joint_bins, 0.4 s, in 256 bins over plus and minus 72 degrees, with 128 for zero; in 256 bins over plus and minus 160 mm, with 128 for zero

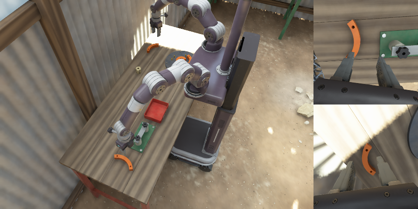R joints 23 50 22 63 0 44 -85, 525 -380 953, 0 -1 -100, -89 46 -1, 49. L joints 58 48 20 72 0 39 105, 319 593 944, -1 0 -100, -30 -95 1, 51. Torso joints 806. Base. Camera -46 1064 2161, 21 -54 -81, -93 -36 -1

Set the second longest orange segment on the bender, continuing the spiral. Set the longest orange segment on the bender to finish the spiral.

128 128 128 128 128 128 128 133 128 127 128 129 128 128 128 137 128 144 144 130
